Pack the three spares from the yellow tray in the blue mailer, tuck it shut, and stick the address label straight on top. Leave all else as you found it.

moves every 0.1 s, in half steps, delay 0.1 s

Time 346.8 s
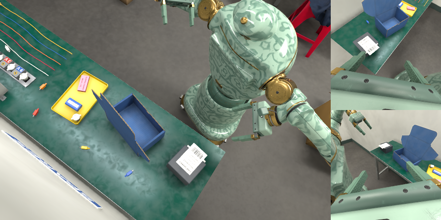C567 R535695425510541409406475478110e518733512 L585709325432573505515506599110e679705294

hold
B501498502
B504492506
R499500502 B509483512
B514475518
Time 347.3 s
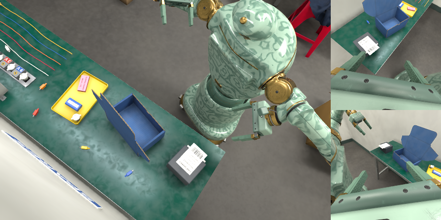C567 R533694425511541410406474477110e516733512 L585709325432573504513506599110e679705296

B518468523
B521462527
L501498503 B523457531
B526453534
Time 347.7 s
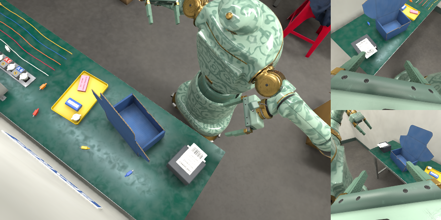C567 R518695425518541411408475470110e497733510 L577710330432573499506506600110e674705306

B528450536
L498500499 B529449537
B528450537
B528451536
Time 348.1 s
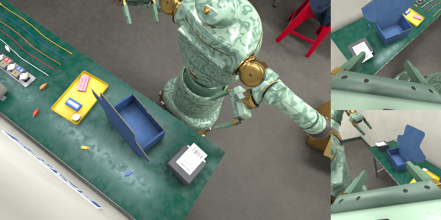C567 R497695424528541413412475460110e467733506 L566709335432573492495506600110e666705322

B526454533
B524457531
B521463527
B517469522
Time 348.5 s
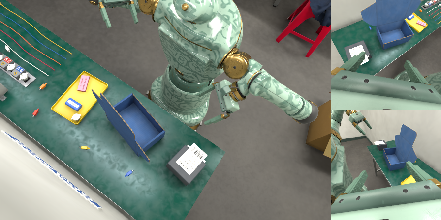C567 R477695420537541417417475451110e438733499 L555709339434573485484507599110e656705337

B513476518
B509484512
R504498500 B504492506
hold
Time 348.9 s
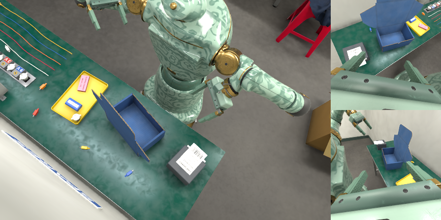C567 R469695418541541418419475447110e424733493 L550709341434573482480507598110e650705344

hold
hold
hold
R500502500 L500502500
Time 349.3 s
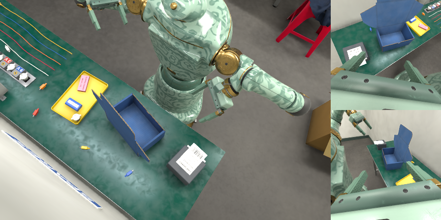C567 R469695417541541418419475447110e423733493 L551709341434573482480506598110e650705345

R500510500e503500523 L500510500e497514494
R498524499e505506535 L498524499e491532488
R498526499e503512527 L498526499e488540484
R502516501e502508517 L501516498e493528489
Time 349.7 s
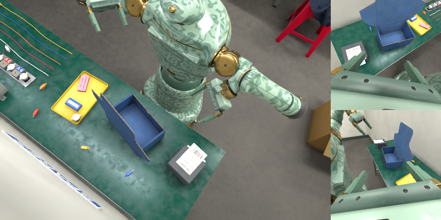C567 R469698417540541418419475447110e424734497 L551712341434573481480507598110e648709343

Re502500513 L504502500500500500500e498508496
R504498505 Le498500499
hold
R500500500
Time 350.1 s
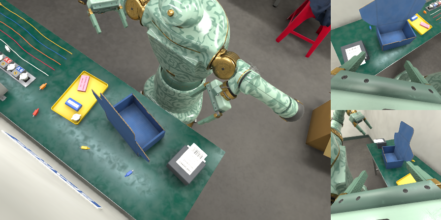C567 R469700418540541418419474447110e424735500 L551714340434573481480506598110e647712342

hold
R498500499501502498500 L497500498501500503495
R492500493502504492500 L490498494505502507500
R485500487502510485492 L481496485508504514487e480548475
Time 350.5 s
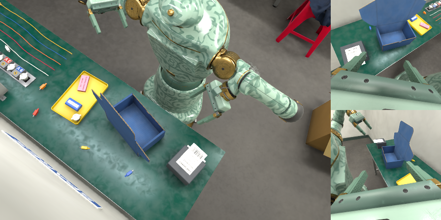C567 R469700417540541418418476448110e424735500 L550714340433572482480505598105e647713341

R477500480501516478500 L472496477510506522500e466574467
R473498475504518472485 L464494470514508528486e463582472
R469498473505520471500 L461494467514506531500
R469500473503522470494 L461492467514506531487
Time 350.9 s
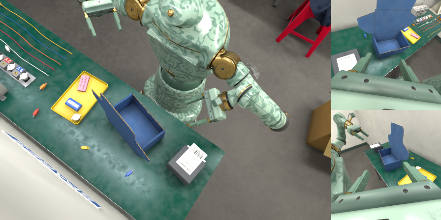C567 R463700412538536415410493457095e425738499 L543713334421561493485492599078e641727336

R467500472503522470500 L461492467514506531500
R468500471503520470494 L461492467514508533484
R469500473503520470500 L460492466514510531500
R467500472505522471494 L455490461514512528481
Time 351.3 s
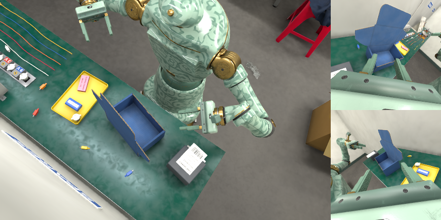C567 R456700406531530410405516472083e425740499 L534712327408540504495478597049e632742334

R467500472505522471500 L454492456510518524500
R467500472503520470494 L454494456501524514500e442514472
R466500474503520470500 L461498459492526502500e447486463
R466500474503522470493 L470500467486526492500
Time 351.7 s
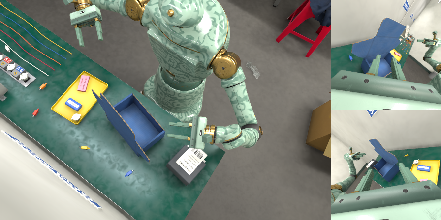C567 R449700401525527407408536486071e425740499 L525710318405526518511472595030e620749330

R468500475502522471500 L480502475484524484500
R468500475503520470494 L484502479481522480500
R466502474505520471500 L486504480480520479500
R467506470507522472491 L486504480480520479500
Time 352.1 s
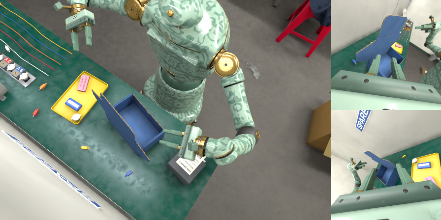C567 R440701394514524404420560503058e424738499 L519711312415541534529483594030e611739322

R467512465510524474500e488472489 L489504480479522481500
R469524457516522479500e482470471 L489504480479522481500
R474540448525516489500e476478445 L489504480480520479500
R482552446532510500500 L487504479480520479500
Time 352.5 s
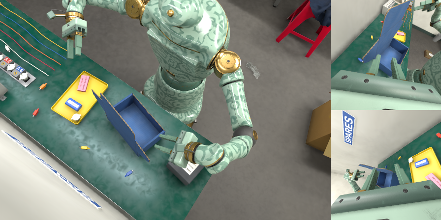C567 R434704387505530405432571519049e421732495 L516712308427556539542492591030e603727317

R492556449534504510500 L487502479480522479500
R498554455532500516497 L489502480480522479500
R500554459533498519497 L490502478480522479500
R502552460535498520500 L488502477480522479500
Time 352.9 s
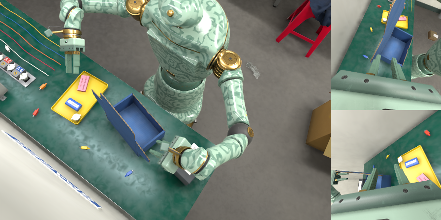C567 R430718374498555417430559541046e417729479 L512713303446574540558498582030e593714315

R502552460533498519500 L488502477479522481500
R501552462530496519500 L490502478479522481500
R501550462530496519500 L490500478479520481500
R501548462533498519500 L492498482482516483500
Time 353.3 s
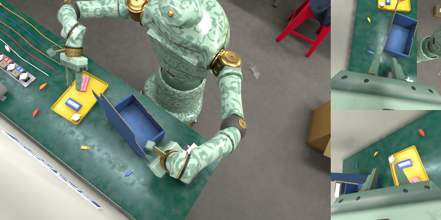C567 R430730365491574433422536551046e415725463 L509714297465587535571500571030e582700317

R499550461533498519500 L494498487488512489500
R500548463531496518500 L498500492492508493500
R501546466530496517500
R501536470524498514500
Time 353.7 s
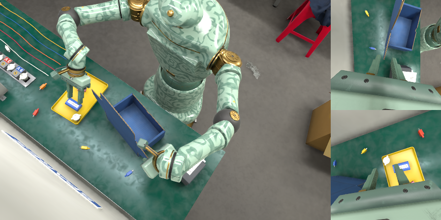C567 R430741356482587453417512555046e417720447 L508715295474592530576500564030e574693320

R500524479517500510500
R500514488509500508500
hold
hold
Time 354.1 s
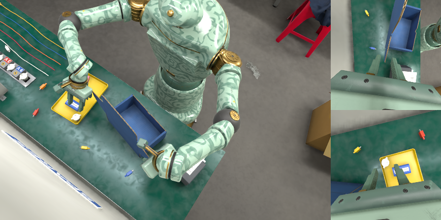C567 R429747352476590464417500555046e420717438 L508715295474592530576501564030e574693320

R502500501500500500500
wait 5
L501496503
R502496501
hold
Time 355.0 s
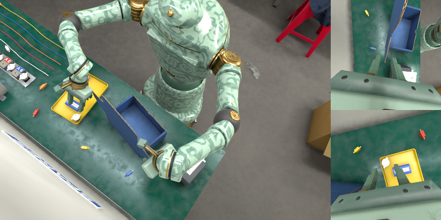C567 R429747352476590464417500555046e420717437 L508714295474592530576501565030e574693320

L502498501
hold
R501500503
R497504501504498498500
R494512499510498494500
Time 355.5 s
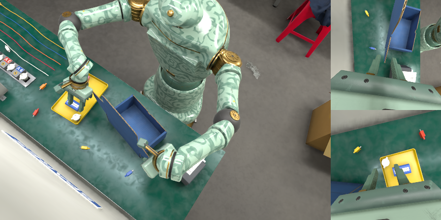C567 R430747352476590464416500555046e420717437 L508714295474592530576501565030e574693320

R492524493517496491500
R493536489520494489500
R494542485520494489500
R495544484518496489500
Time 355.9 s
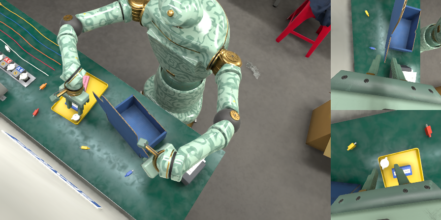C567 R428753350485596476415499552046e422717433 L508714295474592530576501565030e574693320

R497538485514496492500
R500528488510496494500
R500514496
hold
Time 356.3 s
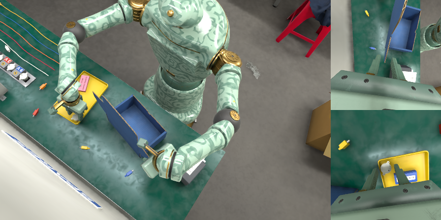C567 R427761346491598485413500549046e426718426 L508714295474592530576501565030e574693320

R500498500500500500500
hold
R502498501
hold
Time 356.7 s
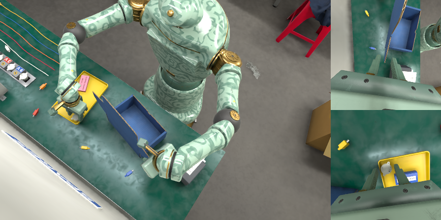C567 R427761346491599485413500549046e426719426 L508714295474592530576501565030e574693320

hold
hold
R499508502
R499518502500500500495
R501514503
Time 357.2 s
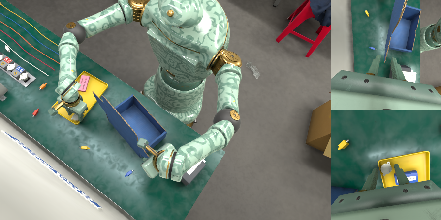C567 R427762346491599485413500549046e426719426 L508714295474592530576501565030e574693320

R501502503500500500495
hold
R502498501500500500495
hold
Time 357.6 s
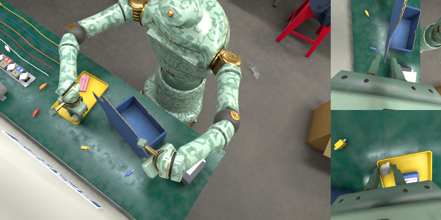C567 R427764347491599485413500549036e426720426 L508714295474592530576501565030e574693320

R502500501500500500495
hold
hold
hold
R500480500500500500495
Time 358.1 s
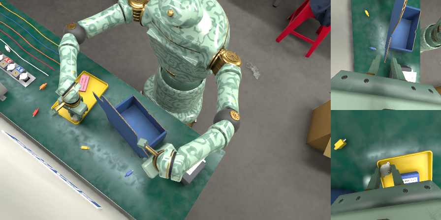C567 R427764347491599485413500549030e426720426 L508714295474592530576501565030e574693320

R501462503
R503448511500496500500
R502444524500490500500
R507450545500478500500
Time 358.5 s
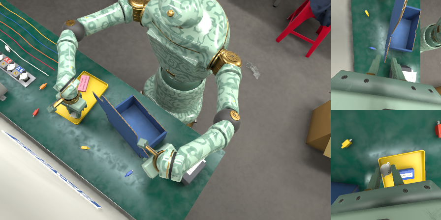C567 R427756348492599485412500547030e426716427 L508714295474592530576501565030e574693320

R510458563500468500500
R518462574500464500500
R526464579501464498500
R542464579503464499500
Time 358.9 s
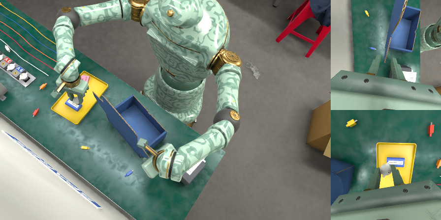C567 R431746362495598483403499525030e420711438 L508714295474592530576501565030e574693320

R561466576503466499500
R572470571501470498500e491494536
R581474564501474498500e495498520
R590478549503474499500
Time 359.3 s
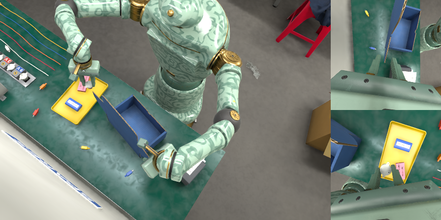C567 R444739377499598482400499501030e417708449 L508714295474592530576501565030e574693320

R595480526503472499500
R598484493501472498500
R593488461501476498500
R582494436501480498500
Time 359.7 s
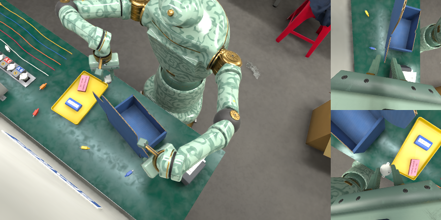C567 R462736381502599483401499483030e419706444 L508714295474592530576501565030e574693320

R573498424498482499500
R569500419498484499500
R567500418498486499500
R567500418498486499500
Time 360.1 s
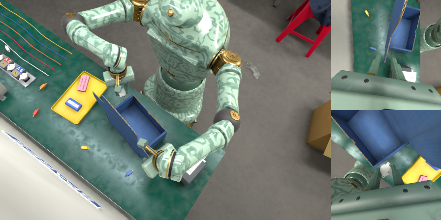C567 R480735362505599485405500468030e429703424 L508714295474592530576501565030e574693320

R565500417497484501500e567500430
R566500416497484501500
R565504417498486499500
R561516420498486499500
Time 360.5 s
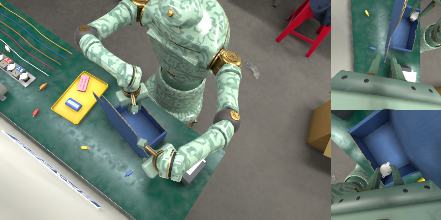C567 R494736344507599486410500457030e444701407 L508714295474592530576501565030e574693320

R553534427497488498500
R535564437
R519582454497498501500
R513580468
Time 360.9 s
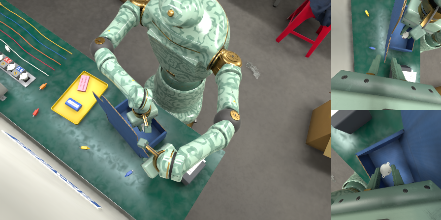C567 R503744330509599486413501451030e460705397 L508714295474592530576501565030e574693320

R514568476
R512552484
R508536491
R507528495
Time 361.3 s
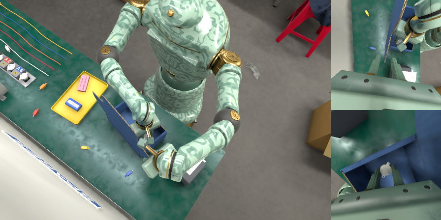C567 R506760324508599486413500451030e465713394 L508714295474592530576501565030e574693320

R506524497498500499510
R503514499
hold
hold
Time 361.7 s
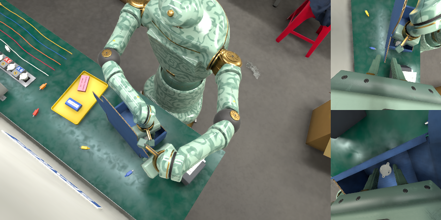C567 R507764323509598485413500451040e466717394 L508714295474592530576501565030e574693320

hold
hold
R498482503
R493460508
R486438520e483470506
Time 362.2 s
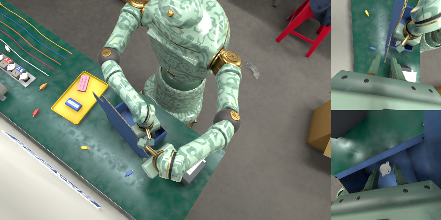C567 R507763323509598485413500451040e465716394 L508714295474592530576501565030e574693320

R480424532e469464514
R474420545
R470424557500498500500
R457444568501494498500
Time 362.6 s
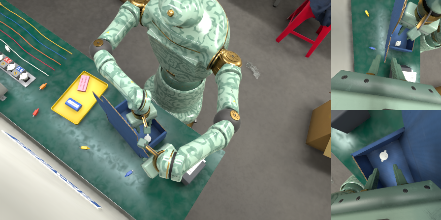C567 R502745331509598484413500451040e458708397 L508714295474592530576501565030e574693320

R446466575499490497500
R440484578498488496500
R434492580498488496500
R434496580498486495500e424520574
